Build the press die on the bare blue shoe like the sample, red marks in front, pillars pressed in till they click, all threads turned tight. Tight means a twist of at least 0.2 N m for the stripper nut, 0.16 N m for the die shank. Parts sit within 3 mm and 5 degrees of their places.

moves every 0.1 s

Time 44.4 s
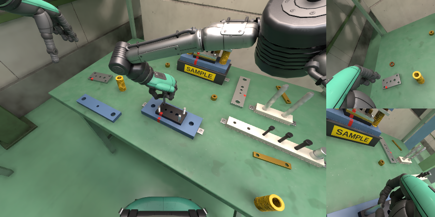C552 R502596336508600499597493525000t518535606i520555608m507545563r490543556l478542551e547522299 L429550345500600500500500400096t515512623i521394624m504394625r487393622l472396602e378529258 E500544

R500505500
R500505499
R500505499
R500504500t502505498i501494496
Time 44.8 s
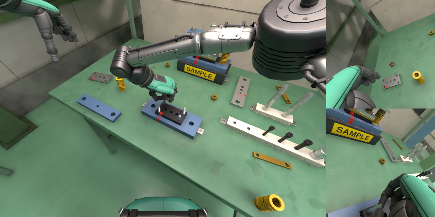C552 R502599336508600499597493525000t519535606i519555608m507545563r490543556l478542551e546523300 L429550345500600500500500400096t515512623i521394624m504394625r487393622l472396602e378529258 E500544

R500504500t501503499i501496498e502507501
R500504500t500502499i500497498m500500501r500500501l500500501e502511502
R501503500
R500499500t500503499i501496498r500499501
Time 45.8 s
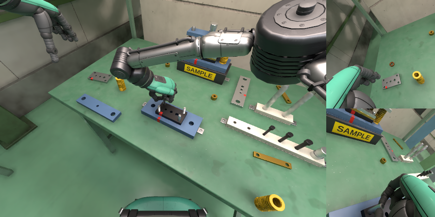C552 R501599336508600499597493525001t519534606i519555608m507545563r490543556l478542551e547526300 L429549345500600500500500400096t515512623i521394624m504394625r487393622l472396602e378529258 E500544

Rt500501499i501499499
R501499500t500499500i500501500
Ri500501500
R501498500t500498500i500502500
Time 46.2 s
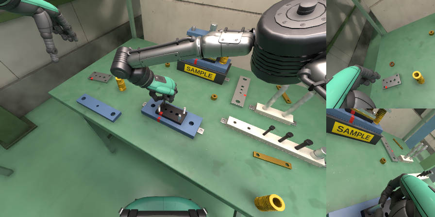C552 R502599336508600499597493525002t519533606i519556608m507545563r490543556l478542551e547526300 L429549345500600500500500400096t515512623i521394624m504394625r487393622l472396602e378529258 E500544

R500493500500500502500t500497500i500502500
R500488499501500504500t500495501i500504500
R501486499501500505500t499498500i499505500m500499504r500499502l501499502
R501487499500499505500t499501500m500499506r500499504l501497503
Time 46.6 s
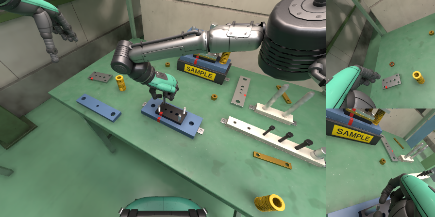C552 R502595336503600500597497525009t519529607i519560608m507545564r490542556l478541551e551523300 L429549345500600500500500400096t515512623i521394624m504394625r487393622l472396602e378529258 E500544

R497493500500500503500m500500506r500497505l500499504e502493499
R493500499m500500506r500499506l500499503
R490503498m499500505
R491504497t499500500r500501503l501500502
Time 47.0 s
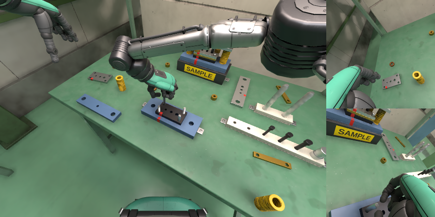C552 R499594336500600500597500525007t518531607i518563608m506544572r490540563l478539555e550522300 L429550345500600500500500400096t515512623i521394624m504394625r487393622l472396602e378529258 E500544

R494502498m500500502r500500502
Rr500500502l501500502
Rl500500502
hold
Rl500500502
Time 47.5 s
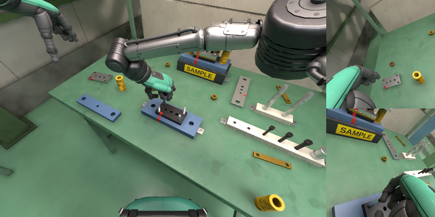C552 R497595335500600500597500525007t517531606i518563608m506544574r490541566l478539558e548523300 L429549345500600500500500400096t515512623i521394624m504394625r487393622l472396602e378529258 E500544

R500502500
R500505500
R500507500
R500507500
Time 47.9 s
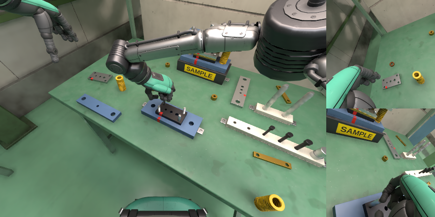C552 R497596335500600500597500525007t517531606i519562607m506544574r490541566l479539560e548524300 L429549345500600500500500400096t515512623i521394624m504394625r487393622l472396602e378529258 E500544

R500509499i499501501
R501510499i499502502
R501512500i498504504
R500513500i498505505
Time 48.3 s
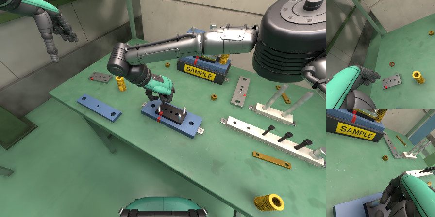C552 R498597336501600501597499525005t517531606i519559603m507544574r490541566l479539560e548525300 L429549345500600500500500400096t515512623i521394624m504394625r487393622l472396602e378529259 E500544

R500513499i498507507
R500513499i497508508
R500514500499499500500i497510509
R500515500i497511510
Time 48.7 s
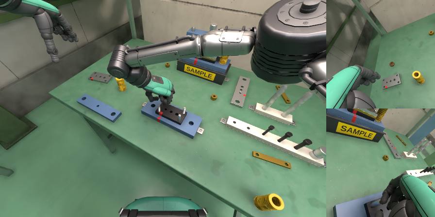C552 R498599336501600502597498525005t517531606i519558603m507544574r490541566l479539560e547525301 L429549345500600500500500400096t515512623i521394624m504394625r487393622l472396602e378529259 E500544

R500515500i496512511
R500514500i496513511
R500514499499500500500i496513510
R500514499
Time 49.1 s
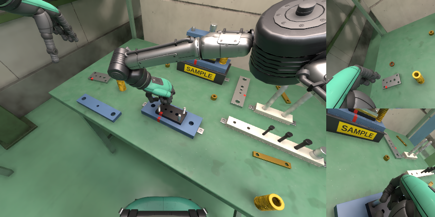C552 R498600336502600503597497525007t517531606i518562607m507544574r490541566l479539560e547526300 L429549345500600500500500400096t515512623i521394624m504394625r487393622l472396602e378529259 E500544

hold
hold
hold
R500512499
R500514499
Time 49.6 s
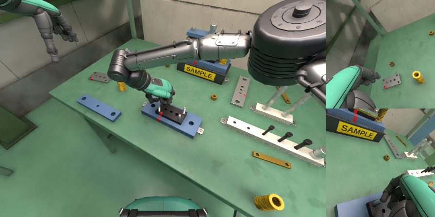C552 R497601336503600503597497525007t517531606i518563607m507544574r490541566l479539560e546526300 L429549345500600500500500400096t515512623i521394624m504394625r487393622l472396602e378529259 E500544

R500516499
R501516499498500500500
R500517499
R500517500i497510508
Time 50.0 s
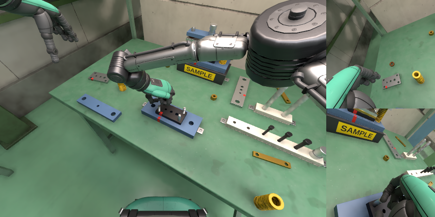C552 R498601336504600504597495525007t517531606i518563606m507544574r490541566l479539560e546527301 L429549346500600500500500400096t515512623i521394624m504394625r487393622l472396602e378529259 E500544

R500517500498499501500
R500518499499499501500
hold
R500518500497500501500
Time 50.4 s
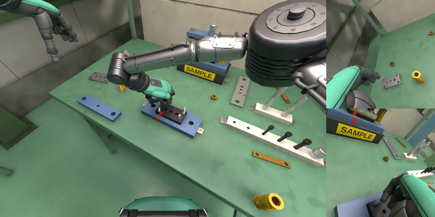C552 R498601336505600505597494525007t517531606i518562606m507544574r490541566l479539560e545527301 L429549346500600500500500400096t515512623i521394624m504394625r487393622l472396602e378529259 E500544

R500517500497500501500
hold
Ri497509509
R500514499
R500508500e505507501
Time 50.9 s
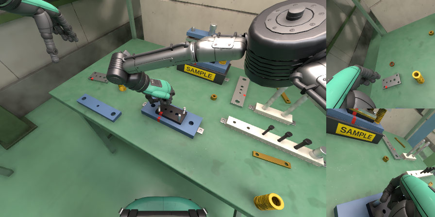C552 R498601336505600505597494525007t517531606i518562607m507544574r490541566l479539560e545527301 L429549345500600500500500400096t515512623i521394624m504394625r487393622l472396602e378529259 E500544

R500499500
R501489500
R504481498498495501500i498508505
R509477492498484501500i500499499
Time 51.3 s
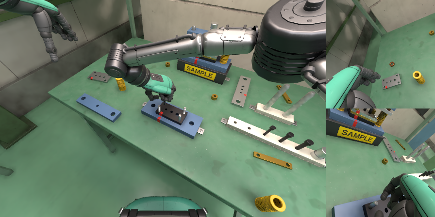C552 R499595334504600502595495531012t517531607i516571615m507544574r490541566l479539560e548525300 L429549345500600500500500400096t515512623i521394624m504394625r487393622l472396602e378529258 E500544

R513481484498474502500i502493494
R517490477498469502500i502493494
R520498474498468501500i501495496e542482493
R521501473498468501500
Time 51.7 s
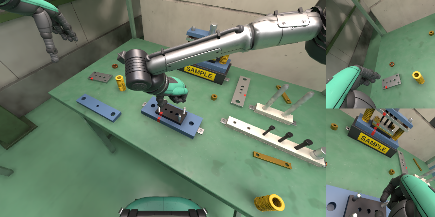C552 R506592325501600501572499570008t517531607i518563609m507544574r490541566l479539560e565517298 L429549345500600500500500400096t515512623i521394624m504394625r487393622l472396602e378529258 E500544

R520502473498468501500i500499499
R519505474498468501500
R516508478498472501500e542503486
R511514485498478502500
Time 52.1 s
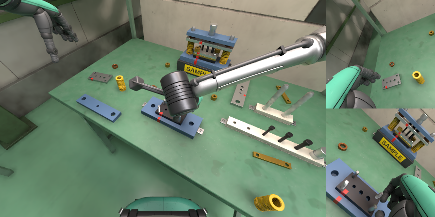C552 R513593316499600499539501592007t517531607i518563608m507544574r490541566l479539560e584515293 L429549345500600500500500400096t515512623i521394624m504394625r487393622l472396602e378529258 E500544

R506516492499485501500
R501511497
R500505500
R500502500500500500500
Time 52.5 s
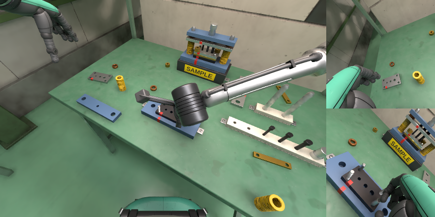C552 R514598314499600498526503596007t517531607i518563608m507544574r490541566l479539560e588517291 L429549345500600500500500400096t515512623i521394624m504394625r487393622l472396602e378529258 E500544

hold
R500500500
hold
R499501500
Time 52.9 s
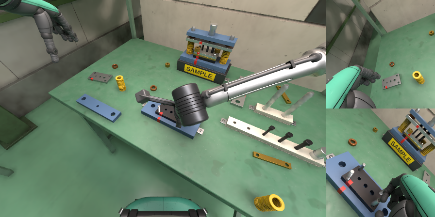C552 R514598314499600498526503597007t517531607i518563608m507544574r490541566l479539560e588517291 L429549345500600500500500400096t515512623i521394624m504394625r487393622l472396602e378529258 E500544

R499504499502501499500
R500507499
R500508499
R500509498
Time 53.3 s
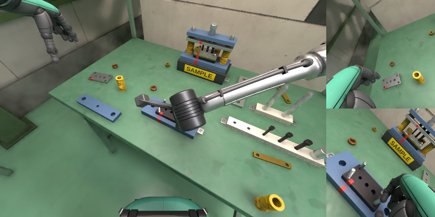C552 R514601314499600500527500596007t517531607i518562606m507544574r490541566l479539560e587519292 L429549345500600500500500400096t515512623i521394624m504394625r487393622l472396602e378529258 E500544

R499511497
R499514496
R500517496i499502504
R500518496i499502506
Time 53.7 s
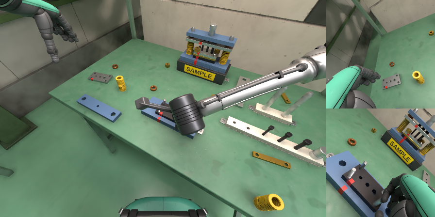C552 R514602314499600503527498596006t517531607i519561602m507544574r490541566l479539560e586520293 L429550346500600500500500400096t515512623i521394624m504394625r487393622l472396602e378529259 E500544

R499517495i498503508
R499517495i498504510
Ri498505511
R499517495496499499500i497506512
Ri497507512
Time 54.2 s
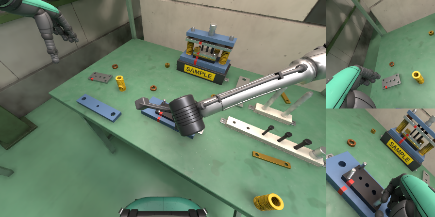C552 R514602315498600504528497596006t517531607i519560603m507544574r490541566l479539560e586520293 L429550346500600500500500400096t515512623i521394624m504394625r487393622l472396602e378529259 E500544

hold
R500515496496499499500t500494500i497514510e496502502
R500506499498500500500i497516510
R500497501499501500500i497517509
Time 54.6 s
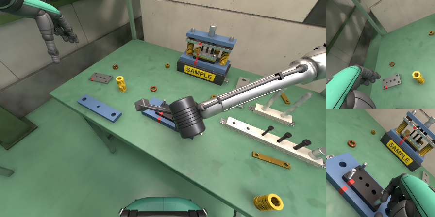C551 R514601314498600504527496596012t517527606i518563607m507544574r490541566l479539560e586520293 L429550346500600500500500400096t515512623i521394624m504394625r487393622l472396602e378529259 E500544

R501488503i497516507
R508481507499503500500
R521479513499508500500i501498497e518487488
R535483519499513500500i502492495
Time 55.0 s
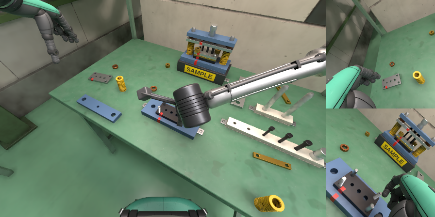C552 R516595315498600504531497595021t517525607i515579614m507544574r490541566l479539560e590516289 L429550346500600500500500400096t515512623i521394624m504394625r487393622l472396602e378529258 E500544

R546493525499516501500i502492495
R552500530499518501500
R554504531499518500500e524504482
R554504530499517499500i500499499e520502483
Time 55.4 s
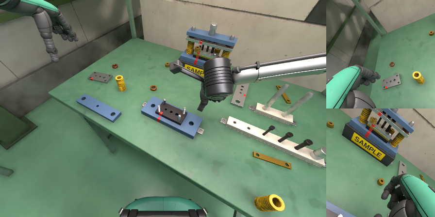C552 R538593328498600503556499583017t517525607i517570608m507544574r490541566l479539560e602517281 L429549345500600500500500400096t515512623i521394624m504394625r487393622l472396602e378529258 E500544

R554504528499517500500e518505484
R554504526499517500500e515506486
R555504525500517500500e512506488
R556504524500517499500
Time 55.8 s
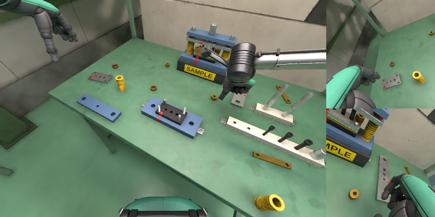C552 R562594340498600502575500566016t517525607i517569608m507544574r490541566l479539560e610519274 L429549345500600500500500400096t515512623i521394624m504394625r487393622l472396602e378529258 E500544

R558505521500517499500
R558504519500518500500
R558504516500518500500e505505495
R559504514499517499500e504502495
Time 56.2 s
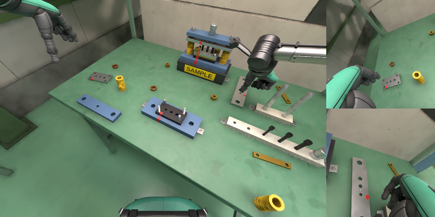C552 R586596349498600501589501545016t517525607i517569608m507544574r490541566l479539560e613522271 L429549345500600500500500400096t515512623i521394624m504394625r487393622l472396602e378529258 E500544

R559504513499517499500e502504498
R559504511500517500500e501505500
R560504509500517500500e499505503
R560505508500517499500e497506505
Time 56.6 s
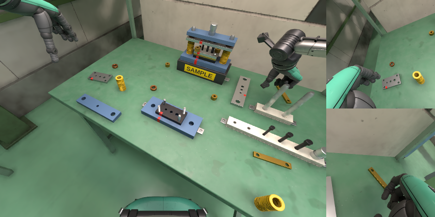C552 R612598354499600500598501521016t517525607i517569608m507544574r490541566l479539560e614524270 L429549345500600500500500400096t515512623i521394624m504394625r487393622l472396602e378529258 E500544

R559505508500517499500e493506511
R554509507500516499500
R543515506500515499500
R528520505500511499500
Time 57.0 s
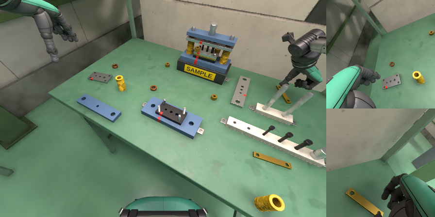C552 R635602357499600500600501497016t517525607i517569608m507544574r490541566l479539560e610528276 L429549345500600500500500400096t515512623i521394624m504394625r487393622l472396602e378529258 E500544

R512519503
R502514501500501499500
hold
hold
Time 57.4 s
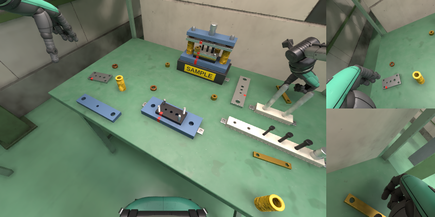C552 R638608358500600500600500492016t517525607i517569608m507544574r490541566l479539560e607532279 L429549345500600500500500400096t515512623i521394624m504394625r487393622l472396602e378529258 E500544

R500500499
hold
R499501501
R497502504500499500500
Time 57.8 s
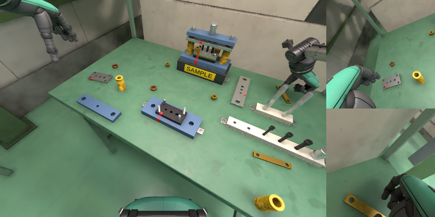C552 R638608358500600500600500492016t517525607i517569608m507544574r490541566l479539560e607532279 L429549345500600500500500400096t515512623i521394624m504394625r487393622l472396602e378529258 E500544

R497507505
R499515503
R500520501
R500519500
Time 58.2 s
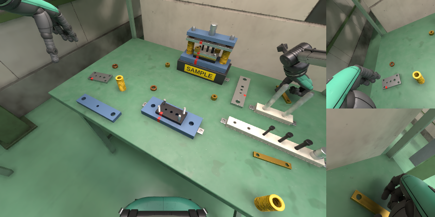C552 R638614360500600500600500493016t517525607i517569608m507544574r490541566l479539560e605535281 L429549345500600500500500400096t515512623i521394624m504394625r487393622l472396602e378529258 E500544

R500514500
hold
hold
hold
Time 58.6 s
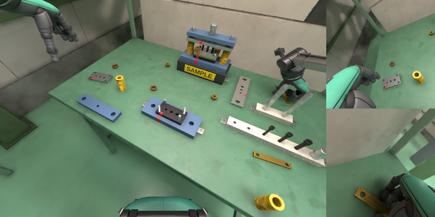C552 R638617360500600500600500493016t517525606i517569607m507544574r490541566l479539560e604537282 L429549345500600500500500400096t515512623i521394624m504394625r487393622l472396602e378529258 E500544

Rt500501500i500499501
Rt500504500i500496501
hold
Ri500496501
Rt500502501i500496501
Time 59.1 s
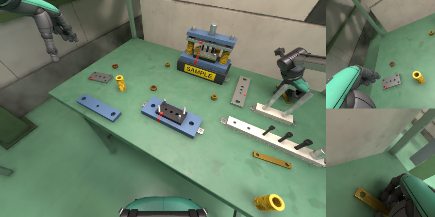C552 R638617360500600500600500493011t517529606i518565607m507544574r490541566l479539560e604537282 L429549345500600500500500400096t515512623i521394624m504394625r487393622l472396602e378529258 E500544

Ri500496501
Rt500502500i500496500
Rt500497500i500495501
Rt500499500i500500501
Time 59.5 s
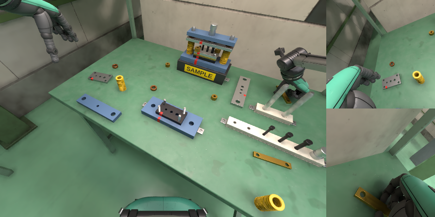C552 R638617360500600500600500493008t517530606i518561607m507544574r490541566l479539560e604537282 L429549345500600500500500400096t515512623i521394624m504394625r487393622l472396602e378529258 E500544

Rt500503499i500498499l500500499
Rt501507498i501496498m500500497r500500497l500500497
Rt501509497i501493497l501500497
Rt501507497m500500497r500500497
